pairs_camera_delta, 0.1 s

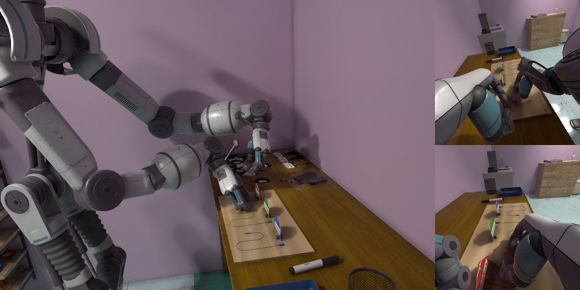R 112 214 1086, 63 76 17, -14 33 -93, 8, tips 25 38 134, 27 78 135, 9 55 93. L 130 100 1176, -28 94 17, -25 -25 93, 5, tips 24 -40 133, 27 -76 135, 8 -55 93. Base. Camera 535, -8 -96 -28

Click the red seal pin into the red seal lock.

R: position x=+2 y=+6 z=+0 rotation rx=-0.1 ry=+0.0 rz=+0.0 grip=+1 thumb thumb_x=+0 thumb_y=+0 thumb_z=-1 index index_x=+0 index_y=+1 index_z=+0 middle middle_x=-1 middle_y=+0 middle_z=+1 | L: position x=+0 y=+0 z=+0 grip=-1 thumb thumb_x=+0 thumb_y=-1 thumb_z=+0 index index_x=+0 index_y=+0 index_z=+0 middle middle_x=+0 middle_y=+0 middle_z=+0 | base forward=+0 left=+0 turn_left=+0.0
